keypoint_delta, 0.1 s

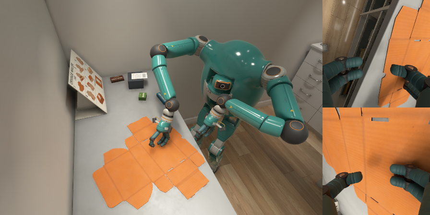R -14 804 577, -33 81 -48, 58 58 57, 45, tips 0 -32 130, 12 30 131, -12 31 130. L 223 786 628, -38 90 -21, -68 -43 -59, 45, tips 0 32 129, 12 -30 131, -12 -30 130. Base. Camera 831, 1 68 74, 100 -2 0

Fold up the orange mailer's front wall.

R497512501495495495503504501t500500500i500514502m500500501 L493502499499499497506502503t500500500i500500500m500500500 B500500500
